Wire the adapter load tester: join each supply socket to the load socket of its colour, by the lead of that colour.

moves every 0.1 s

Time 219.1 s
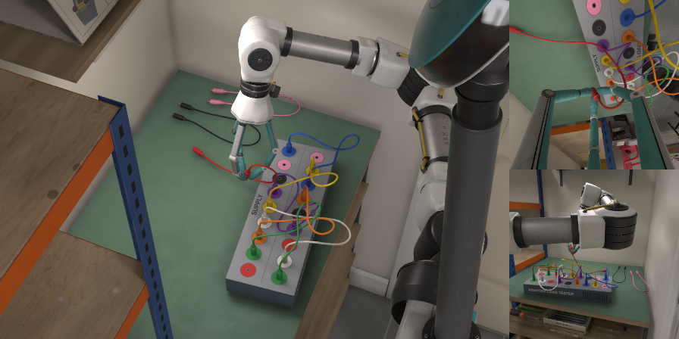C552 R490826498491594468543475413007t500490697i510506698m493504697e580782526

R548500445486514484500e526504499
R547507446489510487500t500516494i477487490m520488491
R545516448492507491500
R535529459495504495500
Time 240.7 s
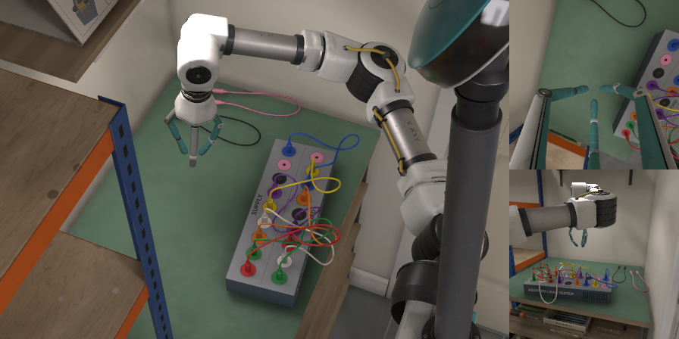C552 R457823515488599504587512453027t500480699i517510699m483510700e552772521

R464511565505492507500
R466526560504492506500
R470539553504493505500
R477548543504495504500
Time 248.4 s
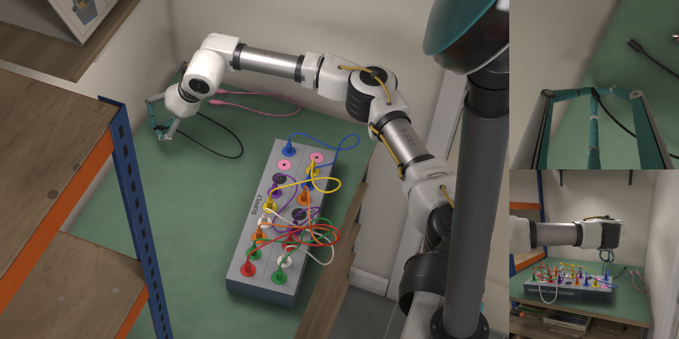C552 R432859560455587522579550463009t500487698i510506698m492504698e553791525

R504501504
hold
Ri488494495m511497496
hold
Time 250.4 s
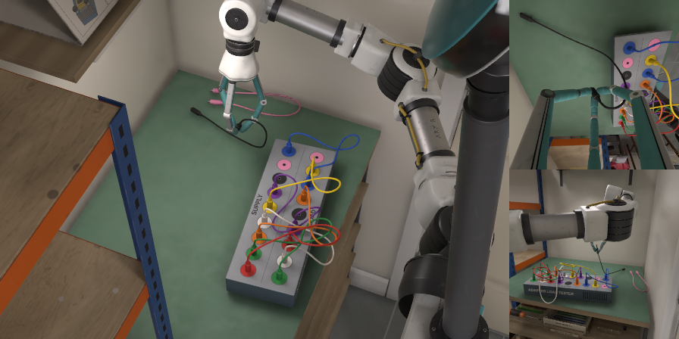C552 R485826532497597475558481421008t500489697i510506698m493505697e570780528

R564502460482514478500
R558517465486511482500
R544534473
R527541482i475488488
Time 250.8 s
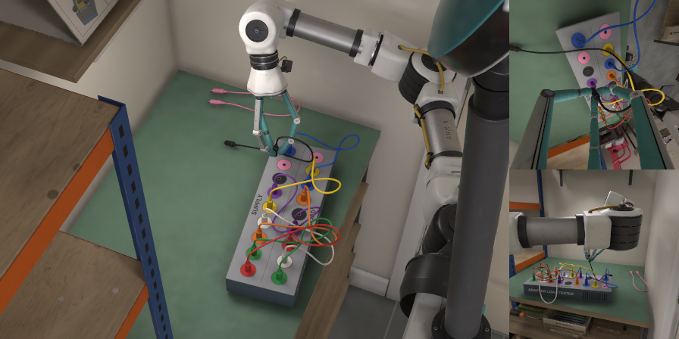C552 R504833520511591461543460419008t500489697i510506698m493505697e581783529

R513539490
R505527495
R501515498
hold
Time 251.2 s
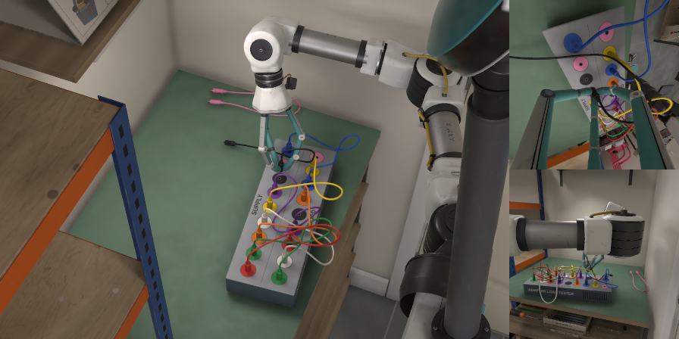C552 R506842518512591460543459420008t500489697i509506698m493505697e585787529

hold
hold
Rt500513496i474487488m523492490
hold
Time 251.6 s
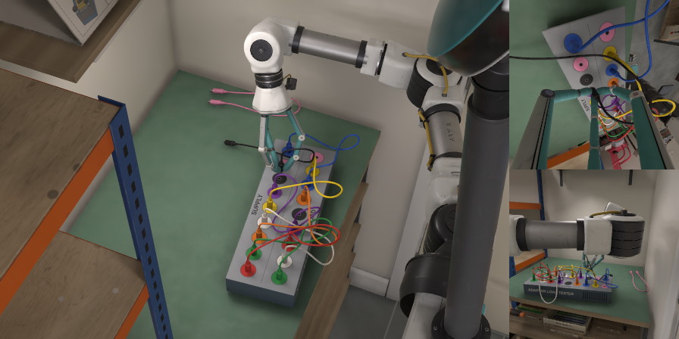C552 R506842518511591460543459419008t500489697i509506698m493505697e585787529

hold
hold
R500503501499500498500
R499508504499500496500
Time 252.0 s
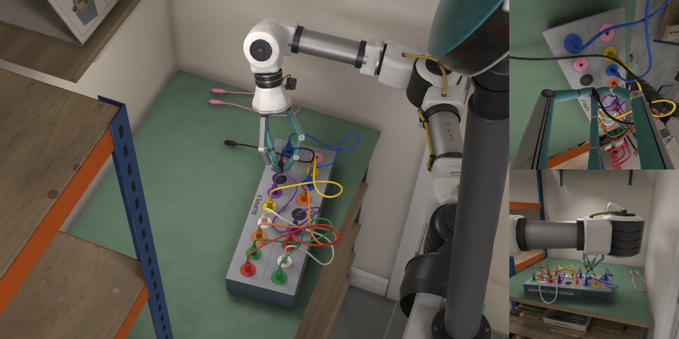C552 R506843519512591459543458420008t500489698i509506698m493505697e585787529

R499512504
R499513502
R500511500500501499500
R500511499
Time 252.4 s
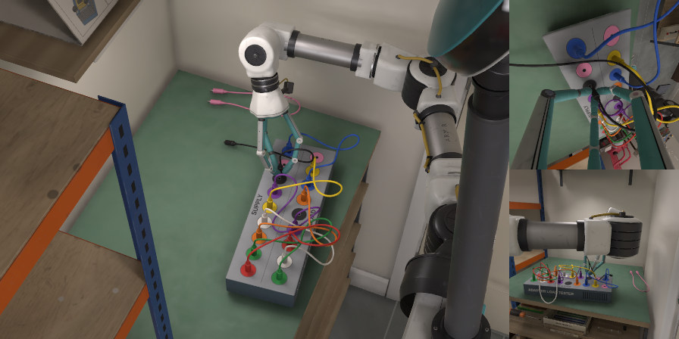C552 R506848520515590459541456420008t500489698i509506698m493505697e582788529

R500511499
R500511499
R500507500m524493490
Rt501512496i475488488m524492489
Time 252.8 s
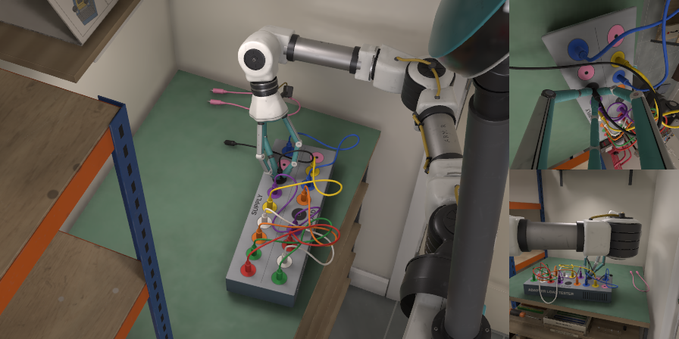C552 R506851520515590459541456420008t500490697i509507698m493506697e582789529

hold
R501502499t501510496i476486488
hold
Rt501507498i479488490m520493492
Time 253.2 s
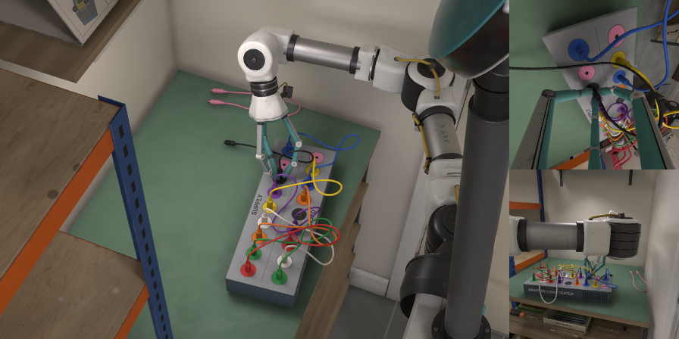C552 R506851520515590459541456420008t500491697i509508698m493507697e582789529

R501500499t501502500i483491493m515495494
R501499499t500501500i489494496m510497497
R501499498503500501500t500501500i496498499m504499499
R502498497506499502500t500501499i500501500m501500500
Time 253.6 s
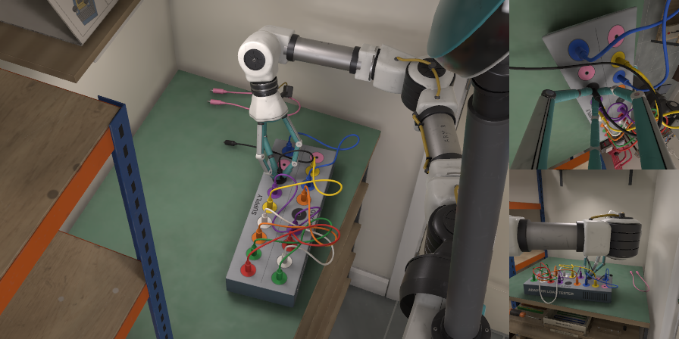C552 R506851520515590460541457419010t500489698i510508698m492507698e582789529

R503496495512499504500t500500499i501501500m499500500
R504494494517499506500t500499500i501501500m499501500
R504490492523500509500t500498500i501500500
R504486491527499510500
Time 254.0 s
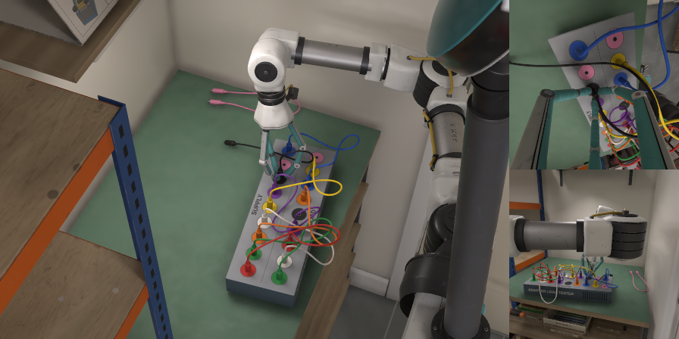C552 R506849520508598480544479413014t500487698i512509698m491508698e588787529

R504483491524499509500
R502482492517499506500
R502487495509500503500
hold
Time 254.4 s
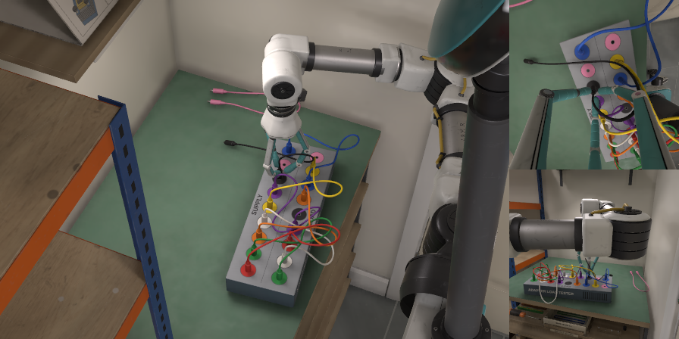C552 R507845519500600500546500411014t500487697i512509698m491508698e594785528

Rt500498501i502500501m496501501
Rt500496501i503500501m495501501
R500499499t500496502i503500501m495501501
Rm497500501
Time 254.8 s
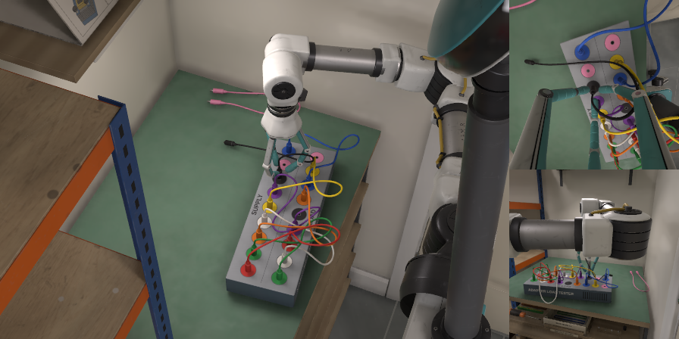C552 R507844519500600500545500411021t500483699i515509699m486509699e594785528

hold
Rt500499500i501500500m499500500
hold
R500498499t500504500i497498500m504498500
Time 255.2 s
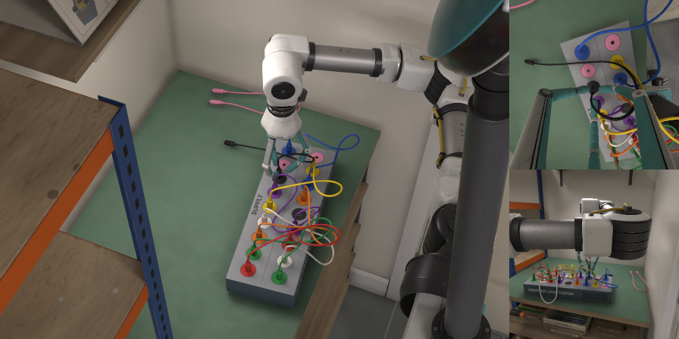C552 R507845519501600500546500411023t500482700i515509699m485509699e594785528

R499497500t500505499i495497499m504497499
R498496500t500501500i499500500m500499500
Rt500504500i497498500m503498500
Ri497498501
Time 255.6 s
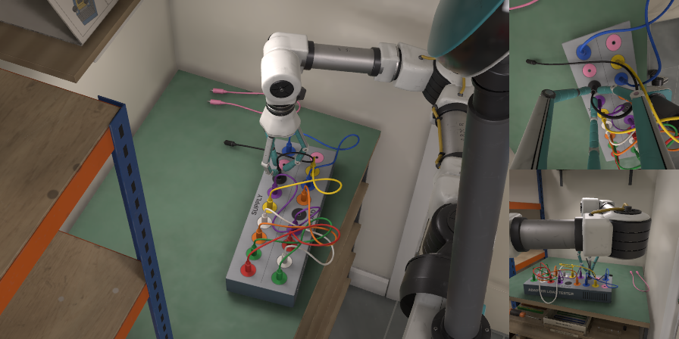C552 R506844520501600500546500411013t500488699i511506699m489506699e593785528

Rt500505500
Rt500505500i496498500m504498500
Rt500505500i495497499
Rt500501500i495497500m504498500
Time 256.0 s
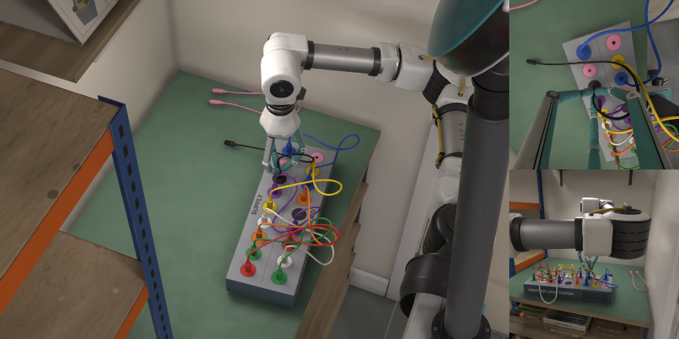C552 R506844520501600500546500411004t500492700i507504700m492505700e593785528

Rt500501500i499500500m500499500
Rt500506498i494497497m506496497
Rt500511496i489494495m512493495
Rt500513495i486492493m515491493
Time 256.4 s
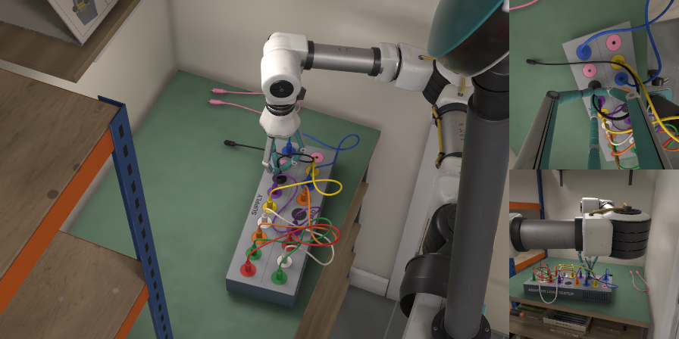C552 R506844520501600500546500411002t500493699i505504699m493505699e593785528

Rm514491494
R500500499
R500502500
R500505501
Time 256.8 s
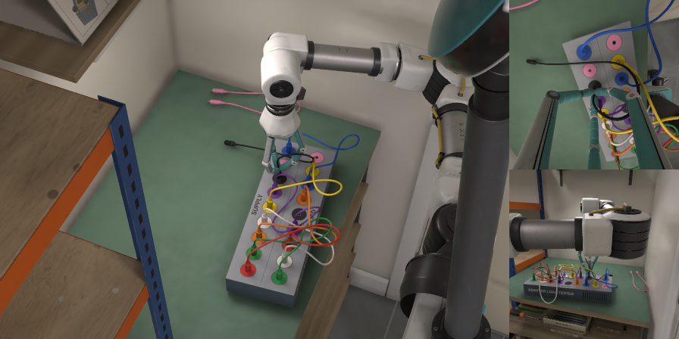C552 R506844520500600500546500411002t500494699i505504699m493505699e593785528

R501508501
R501512501
R502516500
R502518500
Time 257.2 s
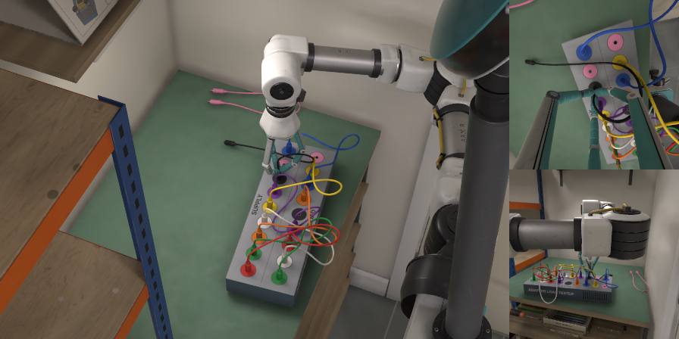C552 R506846520500600500545500411001t500494699i506504698m493505699e593785528

R501515500
hold
hold
hold
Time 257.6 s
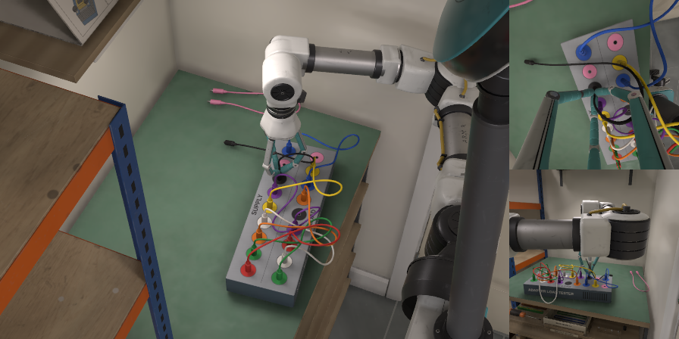C552 R506846520500600500545500411002t500494699i507504698m493504698e594785528

R500504500m513492495
R500495500t500507497i489493497m510494496
R500486500t500498499i499499499m501499499
R501476500t500488501i508504501m492504501
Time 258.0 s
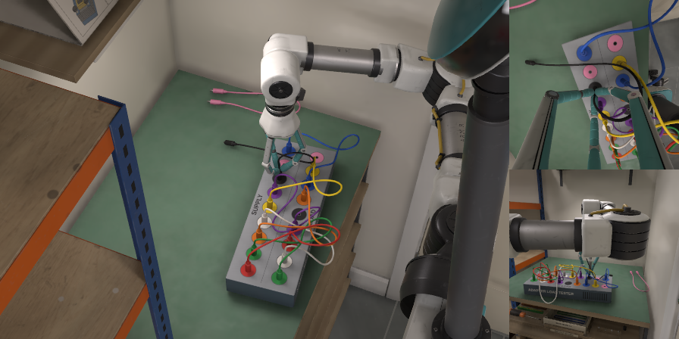C552 R506845521501600500546500411004t500493698i507505698m492505698e593785528

R500461500t500487501i510505501m490505501e497489501
R497451502m491505501
R488449514502496502500m496502500
R479454526503492503500
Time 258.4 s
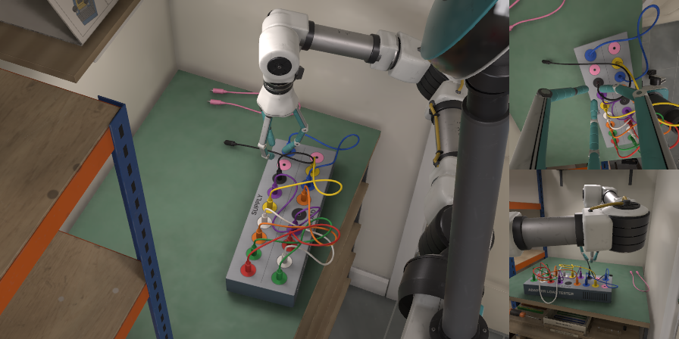C552 R503829524499600501548501412026t500481699i517509699m483510699e590781528

R470474538505487505500
R466497544506484506500
R466523544507482506500
R470540539508482506500
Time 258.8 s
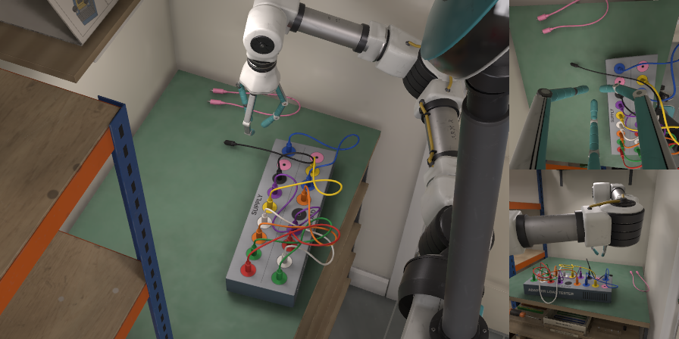C552 R491829539492600506563510423026t500481699i517509699m483510699e583780529

R475552533509483506500
R479557528509484506500
R483555524507487505500
R486549520506490504500
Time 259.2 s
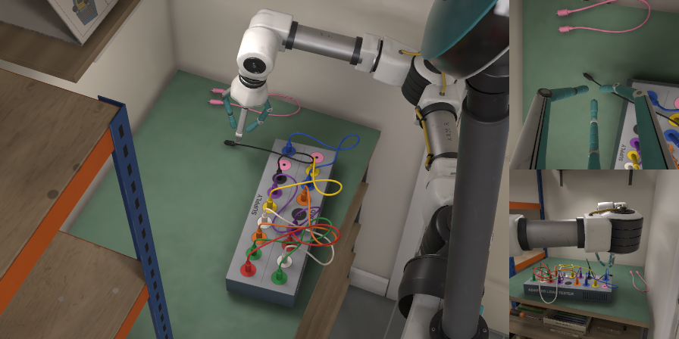C552 R483848550485598513575520437026t500481699i517509699m483510699e583785529

R489539515
R492528510
R495515505e495502500
hold
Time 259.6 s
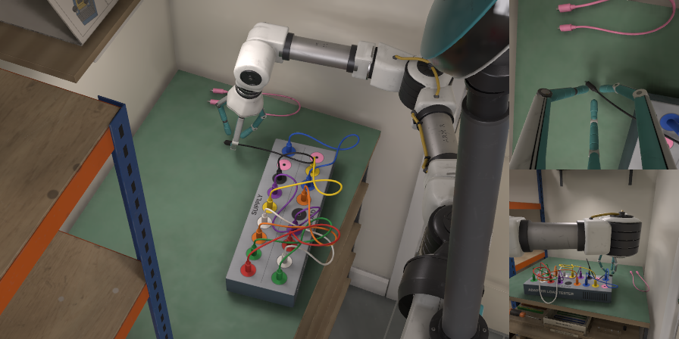C552 R480858554483597515577522440026t500481699i517509699m483510699e581788529

hold
hold
hold
R497512500500499500500
R495524502500498500500
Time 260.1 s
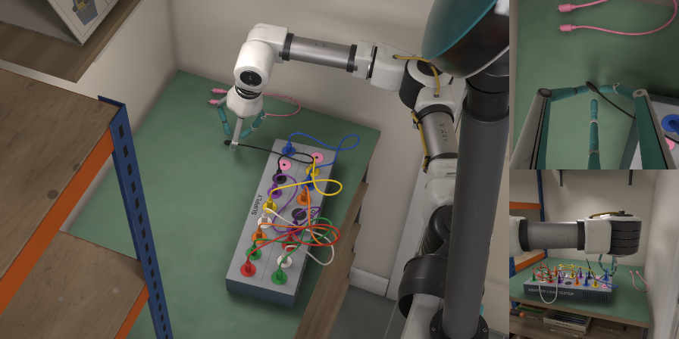C552 R480859554483597515577523440026t500481699i517509699m483510699e581787529

R495528502
R498522502
R500511500501500501500
R500505499501500502500
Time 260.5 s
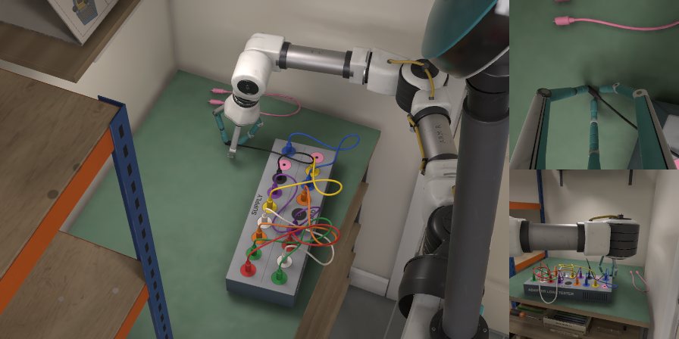C552 R478866555482597515577523441026t500481699i517509699m483510699e579790529

R500504499501500502500t500500501
R501504499501500502500
R502504499502500502500
R502504499503500503500t500498501i498499500m502499500
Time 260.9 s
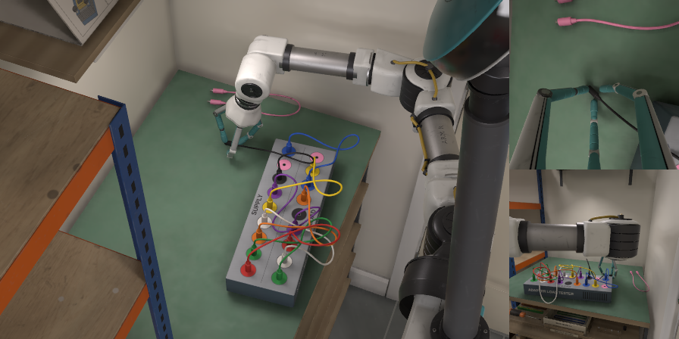C552 R478867555478596517577527442026t500482699i517509699m483510699e581790529

R501505500504500504500t500501500i497498499
R500505501505500506500t500505499i492496498m507496498
R499504501506500508500t500506499i492496498m507496498
R500504501507500509500t500505499
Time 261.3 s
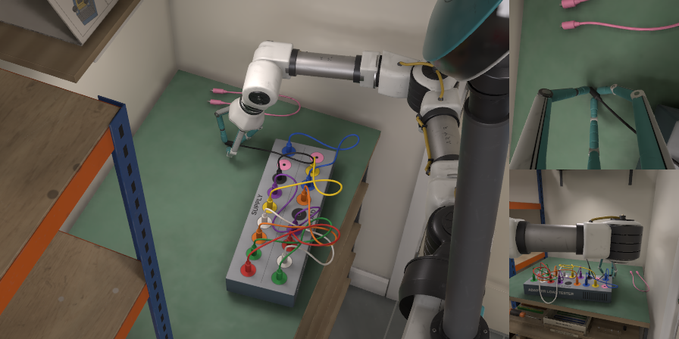C552 R477867556472593522574536444014t500485698i511506698m489506697e586790529

R500503500507500509500
R500502500507500508500t500501500
R500498500505501506500t500503499i497496498m503499499
R501493499503501504500t500507498i494495498m507497498
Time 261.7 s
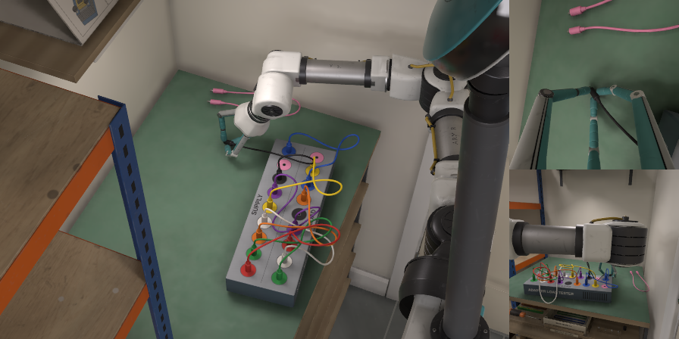C552 R476867556463588529571547447012t500485698i509506697m490505697e591790528

R501483499502500503500t500508498i493494497m509497497
R501475498t500504500i495496499m505499499
R501478498
R500487498500500500500i494496498
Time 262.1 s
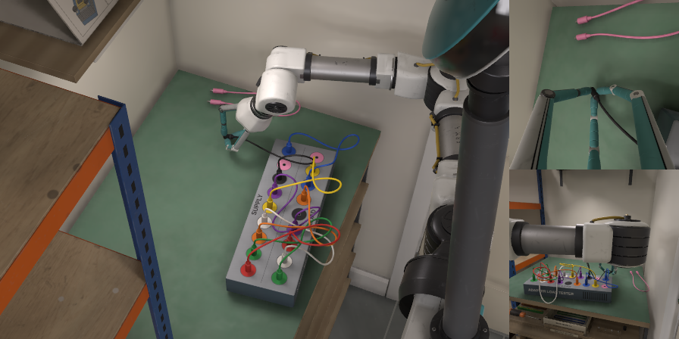C552 R476861557460586531569550448010t500487698i510506698m491505697e594789528

Rt500503499
hold
hold
R503485495t500507497i489493496m509496496
